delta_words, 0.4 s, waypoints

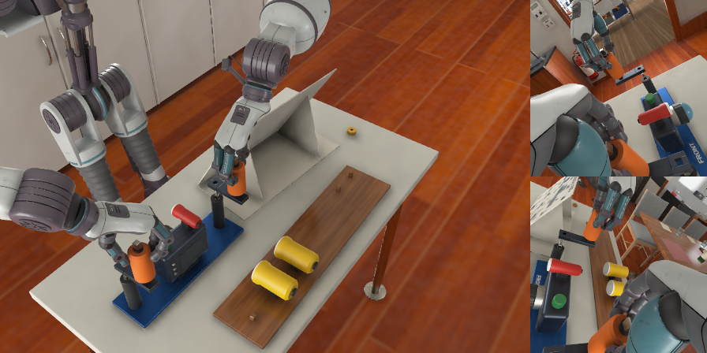R -251 824 627, 1 100 0, 92 0 38, 34, tips 21 32 153, 34 87 154, 9 86 154. L -70 818 866, 0 100 0, 45 0 89, 34, tips 21 -31 153, 33 -86 154, 9 -87 154. Base. Camera 1080, 0 70 71, 100 0 0

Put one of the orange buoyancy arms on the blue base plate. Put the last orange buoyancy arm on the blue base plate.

R right 1 up 1 tipaway 0 close 15t505531490i498483495m499485495 L down 5 tipaway 0 close 15t503472492i498515496m500515495 B500500500
